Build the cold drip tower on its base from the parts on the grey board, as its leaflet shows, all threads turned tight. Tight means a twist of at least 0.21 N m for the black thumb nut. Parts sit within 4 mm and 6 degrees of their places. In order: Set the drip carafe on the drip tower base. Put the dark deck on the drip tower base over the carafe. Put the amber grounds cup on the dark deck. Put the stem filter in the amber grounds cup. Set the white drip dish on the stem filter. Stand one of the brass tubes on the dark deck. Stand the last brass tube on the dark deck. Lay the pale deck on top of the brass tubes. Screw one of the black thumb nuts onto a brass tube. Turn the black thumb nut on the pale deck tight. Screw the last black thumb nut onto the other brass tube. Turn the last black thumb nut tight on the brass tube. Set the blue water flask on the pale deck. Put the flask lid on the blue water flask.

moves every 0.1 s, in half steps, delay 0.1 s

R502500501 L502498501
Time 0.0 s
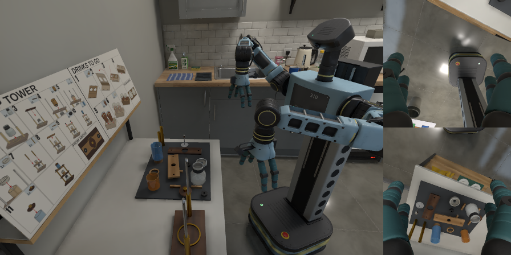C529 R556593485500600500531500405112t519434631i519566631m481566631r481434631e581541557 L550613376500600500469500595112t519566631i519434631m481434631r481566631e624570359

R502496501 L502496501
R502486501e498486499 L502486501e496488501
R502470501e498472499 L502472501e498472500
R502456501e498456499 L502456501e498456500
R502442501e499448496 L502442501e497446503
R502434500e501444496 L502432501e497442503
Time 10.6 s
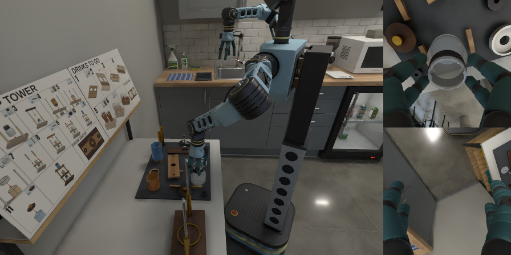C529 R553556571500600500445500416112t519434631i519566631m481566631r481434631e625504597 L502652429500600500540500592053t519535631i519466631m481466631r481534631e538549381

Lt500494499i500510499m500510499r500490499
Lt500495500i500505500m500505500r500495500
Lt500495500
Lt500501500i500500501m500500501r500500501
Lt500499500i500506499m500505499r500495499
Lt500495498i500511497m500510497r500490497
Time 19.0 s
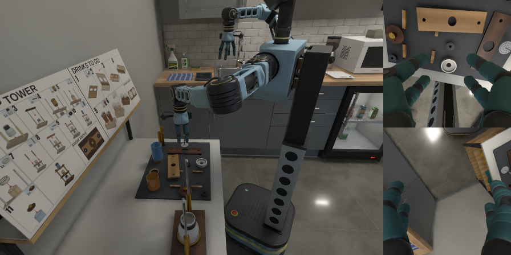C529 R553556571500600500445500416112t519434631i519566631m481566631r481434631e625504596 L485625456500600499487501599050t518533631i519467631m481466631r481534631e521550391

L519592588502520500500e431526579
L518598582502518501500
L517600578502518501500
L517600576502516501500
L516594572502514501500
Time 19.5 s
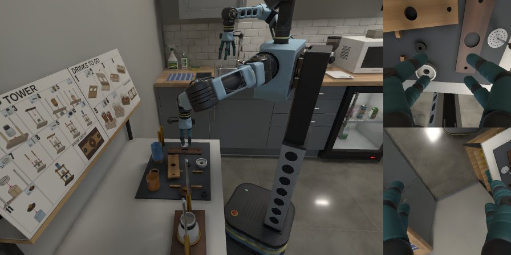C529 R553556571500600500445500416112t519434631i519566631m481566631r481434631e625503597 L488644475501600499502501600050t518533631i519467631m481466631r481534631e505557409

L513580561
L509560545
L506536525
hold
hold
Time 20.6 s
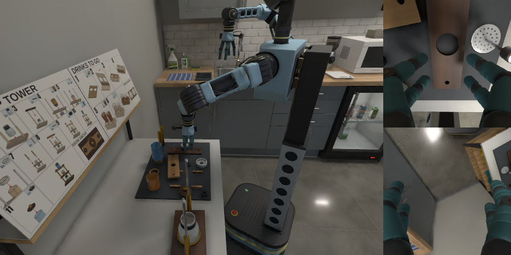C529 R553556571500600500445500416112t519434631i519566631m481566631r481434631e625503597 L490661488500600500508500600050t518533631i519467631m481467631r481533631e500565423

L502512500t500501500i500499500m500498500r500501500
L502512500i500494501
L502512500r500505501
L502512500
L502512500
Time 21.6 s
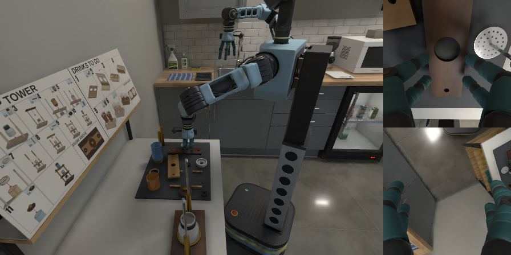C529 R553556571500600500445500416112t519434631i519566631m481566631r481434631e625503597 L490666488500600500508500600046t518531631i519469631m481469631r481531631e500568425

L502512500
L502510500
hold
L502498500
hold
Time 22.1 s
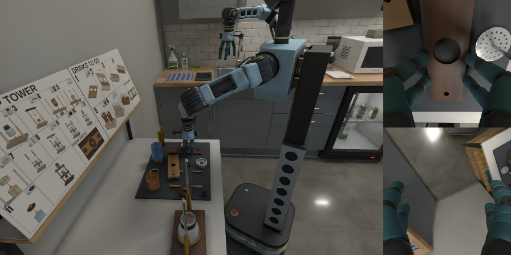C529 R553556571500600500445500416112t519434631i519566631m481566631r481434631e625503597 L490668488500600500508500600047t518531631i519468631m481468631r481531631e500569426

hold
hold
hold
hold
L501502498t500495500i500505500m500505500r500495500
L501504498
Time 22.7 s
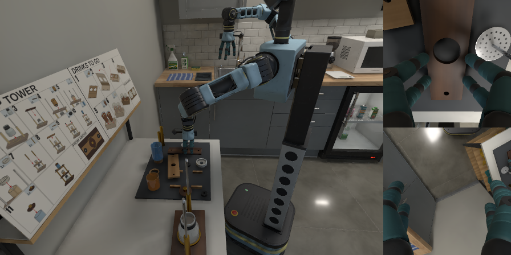C529 R553556571500600500445500416112t519434631i519566631m481566631r481434631e625503597 L490668488500600500508500600047t518531631i519468631m481468631r481531631e500569426

L502504500m500505500
L502506500t500495500i500505500m500505500r500495500
Lt500495500i500505500m500505500r500495500
Lt500495500i500505500m500505500r500495500
Lt500499500i500501500m500501500r500499500
Lt500495498i500508498m500508498r500494498
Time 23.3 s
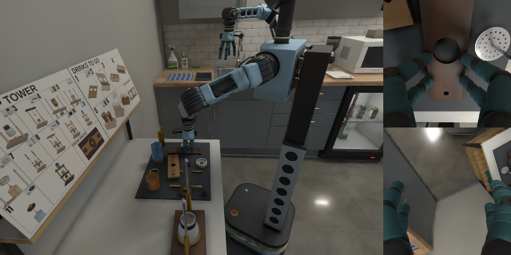C529 R553556571500600500445500416112t519434631i519566631m481566631r481434631e625503597 L490668488500600500508500600038t518526631i519472631m481472631r481526631e500569426

Lt500491497i500514496m500515496r500487496
Lt500488497i500519495m500519495r500483495
Li500518495
hold
L501498498
L501482498
L502454491
L502422481
L504402464
L503394444
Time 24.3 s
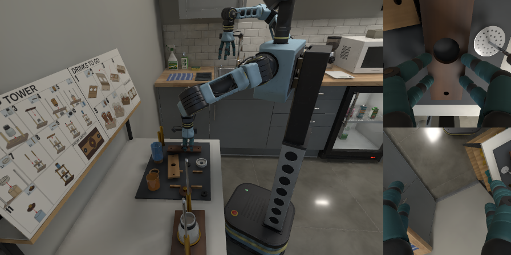C529 R553556571500600500445500416112t519434631i519566631m481566631r481434631e625503597 L490662487500600500508500600038t518526631i519472631m481472631r481526631e500566422

L502396423
L502402409
L502408399
L501410395
L503412392498498499500
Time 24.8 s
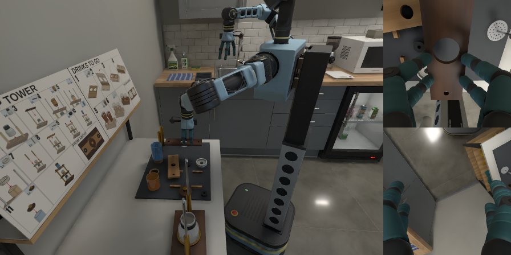C529 R553556571500600500445500416112t519434631i519566631m481566631r481434631e625503597 L490640471499600501508499600038t518526631i519472631m481472631r481526631e509555403

L503414392498492499500
L503414392498482499500
L503414392500468498500
L503412392500454500500e606488445
L503414392500442498500e603496456
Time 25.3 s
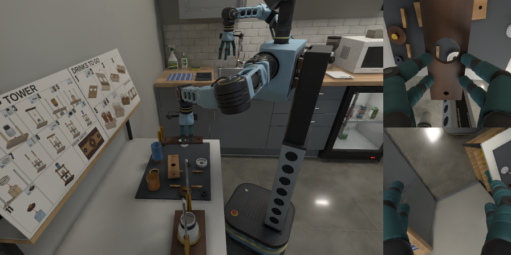C529 R553556571500600500445500416112t519434631i519566631m481566631r481434631e625503597 L490622448499600501499499600037t518526631i519472631m481472631r481526631e530548385

L503414392498434499500
L503414392498430499500
L502414390498426499500
L504414390500422498500e569502489
L504418388500420498500e558502494
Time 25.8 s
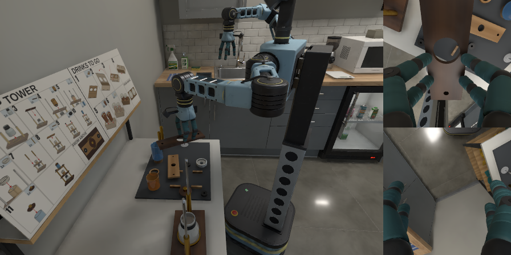C529 R553556571500600500445500416112t519434631i519566631m481566631r481434631e625504597 L490603425499600501454499589037t518526631i519472631m481472631r481526631e551547378

L505426384500418498500e554504495
L503440376498420500500e545502497
L503454370498422500500
L502470366498428499500
L504482363498432499500
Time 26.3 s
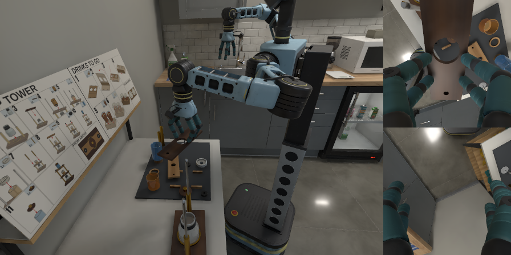C529 R553556571500600500445500416112t519434631i519566631m481566631r481434631e625503597 L491589400499600501412499548037t518526631i519472631m481472631r481526631e563547377

L504492363498440500500e515496501
L504500365498448500500
L505510384498460500500
L505520410
L505520443
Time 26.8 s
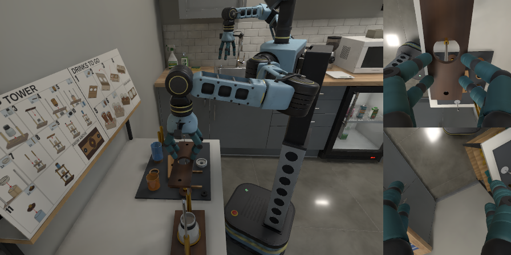C529 R553556571500600500445500416112t519434631i519566631m481566631r481434631e625503597 L491588372500600501400499508037t518526631i519472631m481472631r481526631e566546377

L504512472
hold
hold
hold
hold
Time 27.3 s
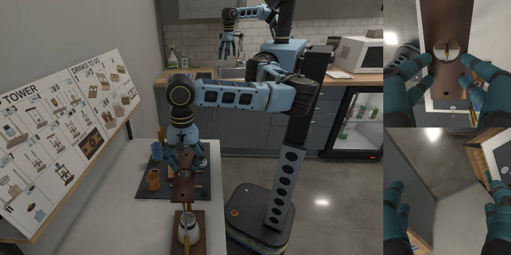C529 R553556571500600500445500416112t519434631i519566631m481566631r481434631e625503597 L491591365499600500400499504037t518526631i519472631m481472631r481526631e566546377

L502500500498498500500
L502500501
L503502503498498499500
L503504503
L503508503
L502510501
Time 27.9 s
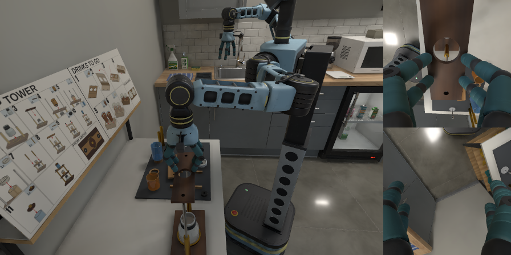C529 R553556571500600500445500416112t519434631i519566631m481566631r481434631e625503597 L491591365500600499400500503037t518526631i519472631m481472631r481526631e566546377

L502510501
L502510500
L502510501
hold
hold
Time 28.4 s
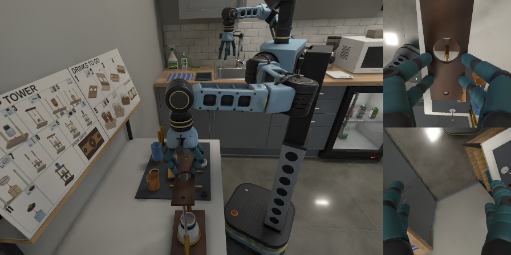C529 R553556571500600500445500416112t519434631i519566631m481566631r481434631e625503597 L491594365500600499400500503037t518526631i519472631m481472631r481526631e566546377

hold
hold
L504502499
L504506499
L504512501
L502514501
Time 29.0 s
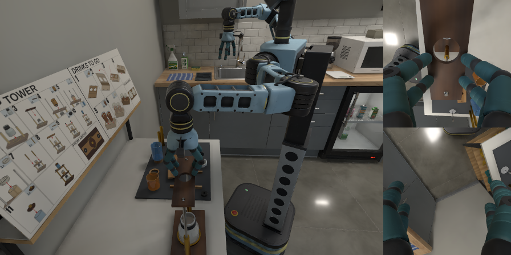C529 R553556571500600500445500416112t519434631i519566631m481566631r481434631e625503597 L491595365500600499400500503037t518526631i519472631m481472631r481526631e566546377

L502516501
L502514501
L502518501
L502524501
L504534501
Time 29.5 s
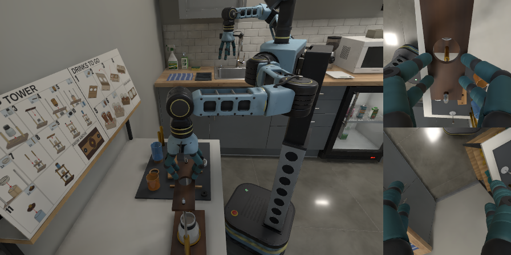C529 R553556571500600500445500416112t519434631i519566631m481566631r481434631e625503597 L491599365500600499400500503037t518526631i519472631m481472631r481526631e566547377

L504544501
L504550499
L502552500
L502552501
L502554501
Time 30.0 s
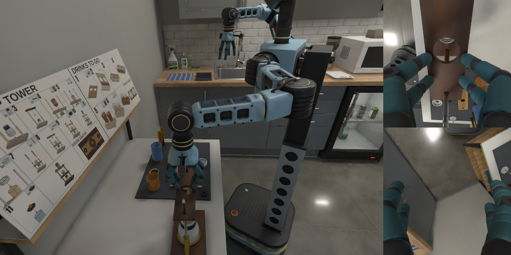C529 R553556571500600500445500416112t519434631i519566631m481566631r481434631e625503597 L491609365500600499400500503037t518526631i519472631m481472631r481526631e566548377

L502554501
L502552501
L504552501
L504552501
L504552501
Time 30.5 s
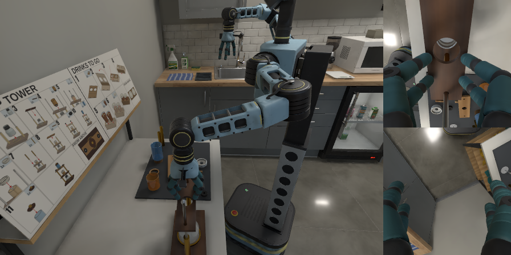C529 R553556571500600500445500416112t519434631i519566631m481566631r481434631e625503597 L491622365500600499400500503037t518526631i519472631m481472631r481526631e565549377

L502550501500500500500
L502544500
L502534500
L504524499
L502516501
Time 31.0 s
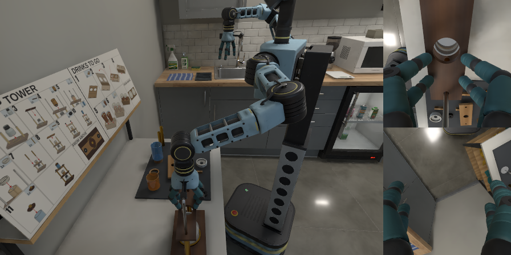C529 R553556571500600500445500416112t519434631i519566631m481566631r481434631e625503597 L491632365501600499400501503037t518526631i519472631m481472631r481526631e562551377

L502510501
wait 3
Lt500490497i500516496m500516496r500486496
Lt500499499i500506498m500506498r500496498
Lt500508500i500495500m500495500r500507500
Lt500512500i500490500m500490500r500512500
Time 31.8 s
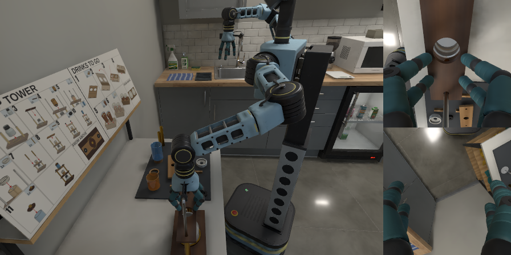C529 R553556571500600500445500416112t519434631i519566631m481566631r481434631e625503597 L491634365501600500400501503038t518526631i519472631m481472631r481526631e561551377

Lt500513500i500488500m500488500r500513500
Lt500508500i500492500m500490500
Lt500502500i500497500m500496500r500504500
Lr500500501
Lm500501500
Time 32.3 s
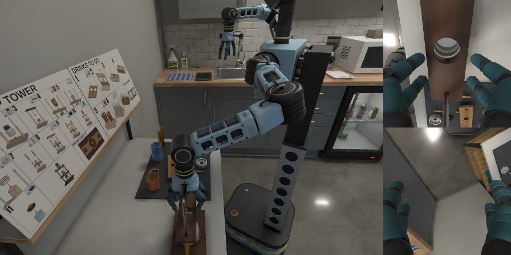C529 R553556571500600500445500416112t519434631i519566631m481566631r481434631e625503597 L491634365501600499400501503060t518538631i519462631m481461631r481538631e561551377

Lt500499500r500499500
L504484499
L502458500
L502426500e520484499
L502396500e522482499
L488386495e506484499
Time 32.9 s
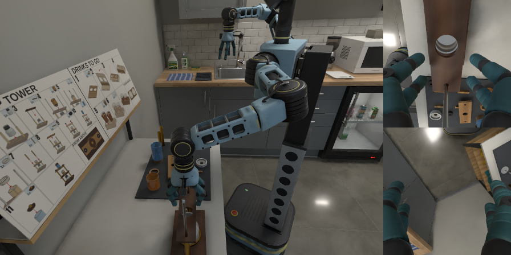C529 R553556571500600500445500416112t519434631i519566631m481566631r481434631e625503597 L491626365500600499400500503059t518538631i519462631m481462631r481537631e563549377

L463390484
L434430473
L409486466
L398536480
L399564506
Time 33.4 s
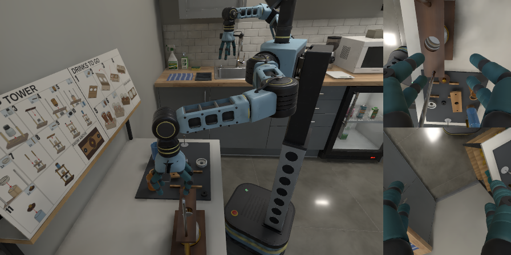C529 R553556571500600500445500416112t519434631i519566631m481566631r481434631e625503597 L479611360501600500400501503059t518538631i519462631m481462631r481537631e555547377

L412570544499500502500e406518527
L433566580e431514523
L451560604e453510520
L464554616
L468554621
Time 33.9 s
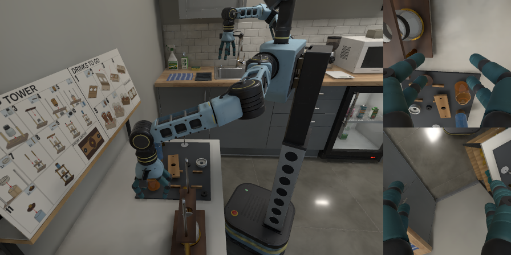C529 R553556571500600500445500416112t519434631i519566631m481566631r481434631e625504597 L463626373501600499400501503059t518538631i519462631m481462631r481537631e537550382

L470554623
L470554623
L470552623502500501500
L472550622
L474550620
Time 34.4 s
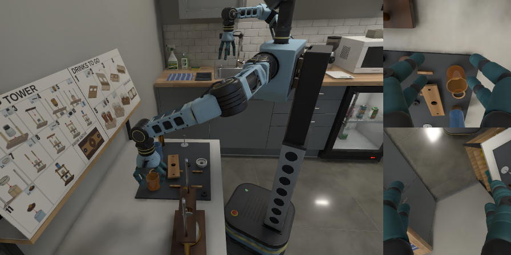C529 R553556571500600500445500416112t519434631i519566631m481566631r481434631e625503597 L455638399501600499400501502059t518538631i519462631m481462631r481537631e525550388

L477544607
L482536587
L488522559
L495510532
hold
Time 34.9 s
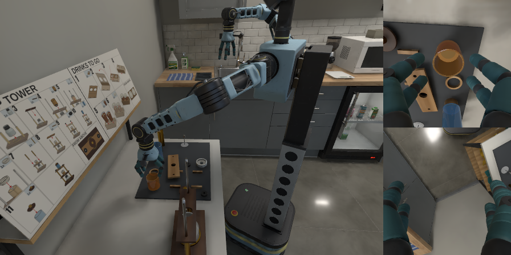C529 R553556571500600500445500416112t519434631i519566631m481566631r481434631e625503597 L450646418500600500400500503059t518538631i519462631m481462631r481538631e514553397

hold
hold
hold
L502516500
L502532500
L502544500
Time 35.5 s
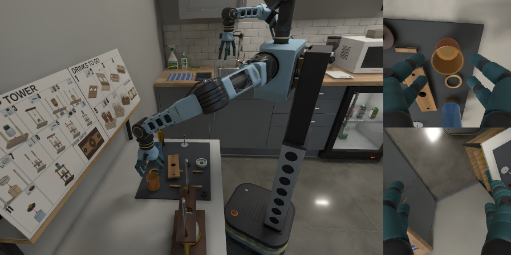C529 R553556571500600500445500416112t519434631i519566631m481566631r481434631e625503597 L450647419500600500400500503059t518538631i519462631m481462631r481538631e513553398

L502546501
L502538501
L502528501
hold
L502506500
